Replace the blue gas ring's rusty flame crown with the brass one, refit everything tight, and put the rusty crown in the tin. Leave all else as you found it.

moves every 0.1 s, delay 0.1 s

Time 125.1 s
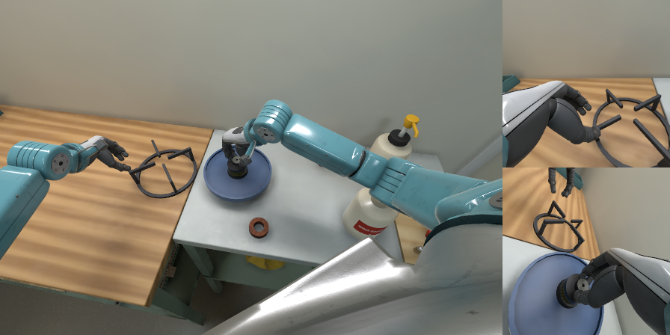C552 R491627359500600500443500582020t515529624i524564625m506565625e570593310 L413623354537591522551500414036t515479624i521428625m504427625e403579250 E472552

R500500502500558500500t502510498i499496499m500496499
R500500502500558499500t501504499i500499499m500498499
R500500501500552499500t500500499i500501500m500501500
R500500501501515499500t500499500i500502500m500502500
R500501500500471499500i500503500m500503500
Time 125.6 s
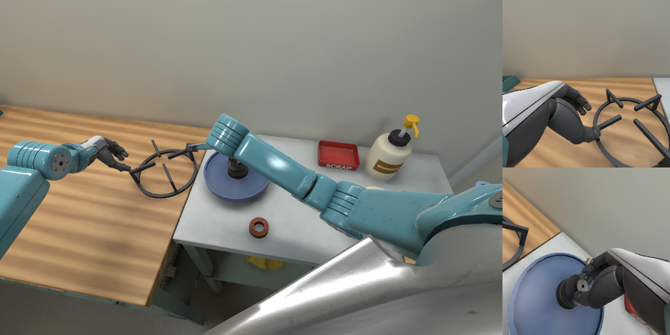C552 R491627360499600501521500598023t515527624i524564625m506566625e550599304 L413623354537591521551500414036t515479624i521428625m504427625e403579249 E472552

R501501500500449499500t500499500i500503500m500503500e550491512
R501501500500444499500m500502500
R501501500499442499500
R500500500499442500500i500501500
R501500500499444500500i500501500
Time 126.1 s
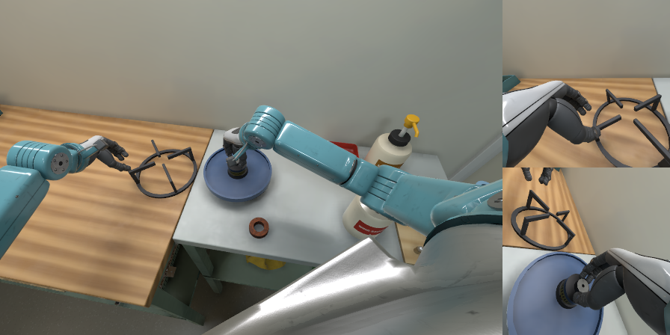C552 R491627359501600500429500570027t515526624i524567625m506568625e573591311 L413622354537591522551500414036t515479624i521428625m504427625e403579249 E472552

R501500500499445500500
R500500501499446500500t500499500i500501500
R500499502499446501500t500501500
R500499501499445501500t500504500i500496500m500496500
R500499500500446501500i500496500
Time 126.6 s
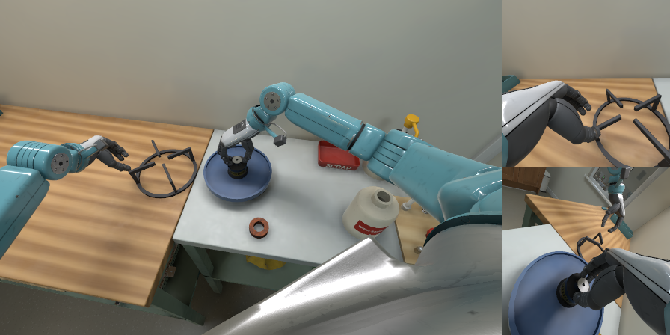C552 R492627359501600500403501477026t515526624i524568625m506568625e568580323 L413622354536591522551500414036t515479624i521428625m504427625e403579249 E472552

R499499500500477501500
R500500500500521500500i499500500m500501500
R501500500500547499500t501507498i499499499m500499499
R500500499500553500500t502511497i499497499m500497498e531518478
R499500500501554501500t502511497i499495499m500495498e518523475
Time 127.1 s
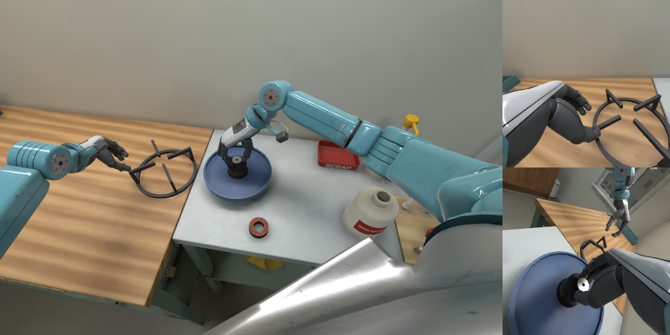C552 R491627359501600500400501508021t514530624i524566625m506565625e573582319 L413622354537591522551500414036t515479624i521428625m504427625e403579249 E472552

R499499500501554501500t502511497i499494499m500494498
R499499500500555501500
R499500500500556501500
R499499501501557500500t502512497
R499499501501557499500m499496499
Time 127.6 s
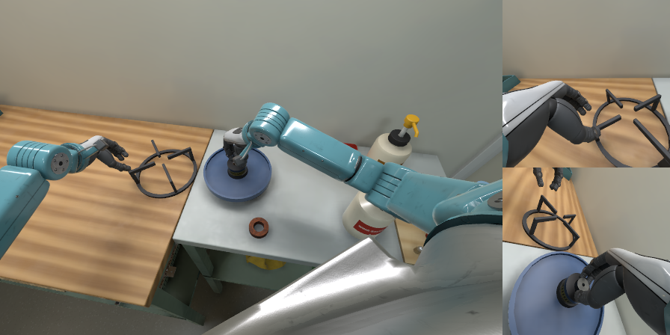C552 R492627359500600499454500589020t514529624i523565625m507564624e568595308 L413623354537591521551500414036t515479624i521428625m504427625e403579249 E472552

R499499501501557500500t501506499i500498500m500498500
R499499502501557500500t500501500i500501500m500501500
R499499501501532499500t500499500
R499500501500488499500i500503500m500502500
R500500501500456499500t502499500m500502500
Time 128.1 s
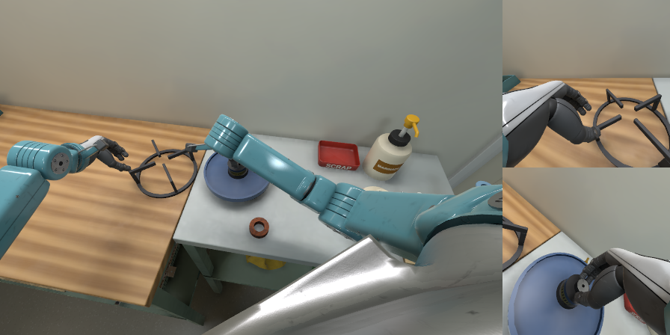C552 R491627360499600500512500599024t513526624i523566625m507565625e552600303 L413623354537591521551500414036t515479624i521428625m504427625e403579249 E472552

R502500500500445499500t501500499
R501500500500443499500
R500500500500442500500t500501499
R500500500499443500500
R501500501499445500500
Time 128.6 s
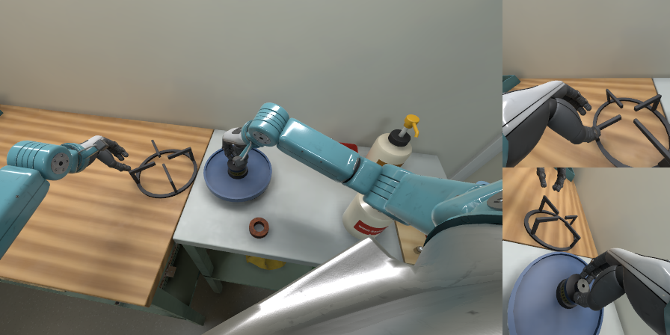C552 R491627359501600500421501561026t514526623i523568625m507567625e573590312 L413623354537591522551500414036t515479624i521428625m504427625e403579249 E472552

R501500501499446501500t500499500m500501500
R500500501499446501500
R500500501500445500500t501502501i500496500m500497501
R500499501500444500500
R500499500500461501500i500501500
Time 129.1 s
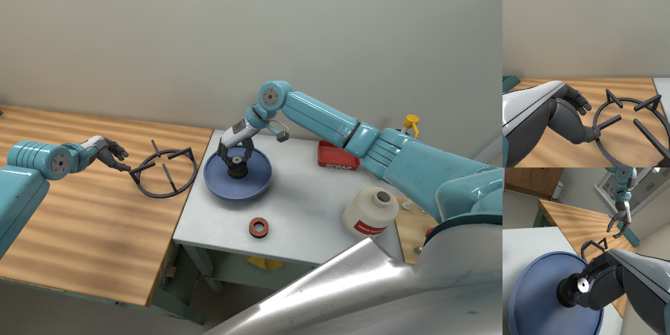C552 R491627360501600500406501465024t515527624i524566626m507566626e565579323 L413623354536591521551500414036t515479624i521428625m504427625e403579249 E472552

R500500500500504500500t500501500i500499500m500499500
R500500500500539500500t500506498i500497499m500498498
R501500499500553500500t500511497i499494499m500496498
R500500499500555500500t501511497i499494498m499494497e525521476
R499500500501555501500t502510497i499493498m499493497e510526473
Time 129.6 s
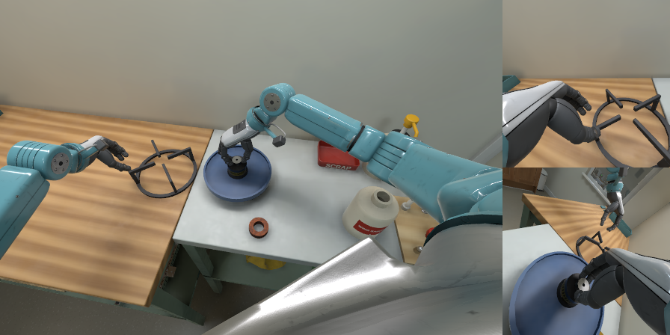C552 R491627359501600500402501520021t514530624i524565625m506565625e574584317 L413622354537591521551500414036t515479624i521428625m504427625e403579249 E472552

R500500501501556501500m500493498
R500499501501557501500t502511498
R499499501501557500500m500495499
R499499501501557500500t502511497
R500500501501557500500t501508498i499496499m500497499
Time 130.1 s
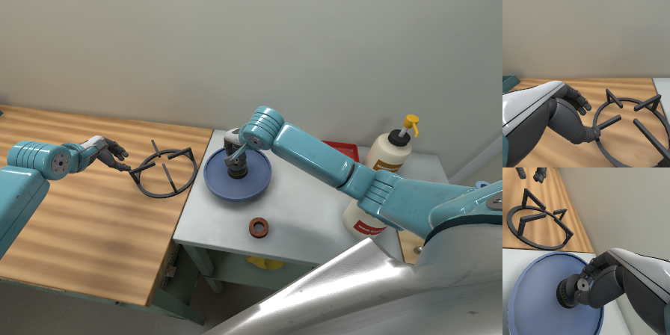C552 R491627359500600499458501591020t514529624i524564625m506564625e568595308 L413623354537591521551500414036t515479624i521428625m504427625e403579249 E472552

R500500501501557500500t501502499i500499500m500499500
R500499501501543499500t500499500i500501500m500501500
R500499500500501499500i500502500m500502500
R500500501500463499500t501499500i500503500m500503500
R501500500500447500500e551491513
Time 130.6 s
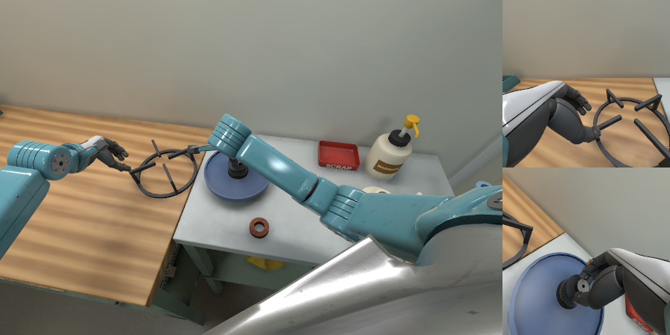C552 R492627359500600500508500600024t514527624i524566625m506565625e550600302 L413623354537591521551500414036t515479624i521428625m504427625e403579249 E472552

R500500500500443500500
R500500500500442500500
R500500500500443500500
R500500500500443500500
R500500501499443501500m500501500
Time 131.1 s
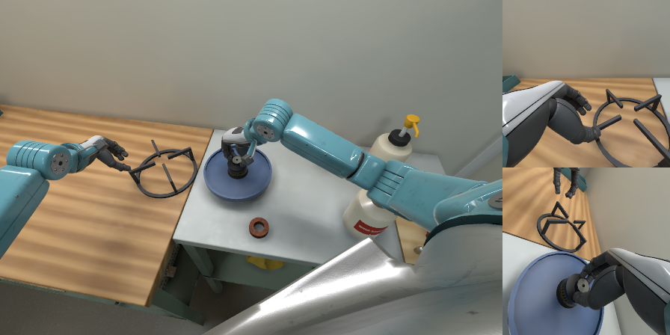C552 R491627359501600501413501548026t515526624i524567625m506567625e574588313 L413622354537591522551500414036t515479624i521428625m504427625e403579249 E472552

R500500501499443501500
R500500501499443501500t500504500i500497500m500497500
R500500500500443500500t501503500i500499500m500499500
R500499500500457500500t501507499i499497500m500496499
R499499500500499500500t501511497i499496499m500495498
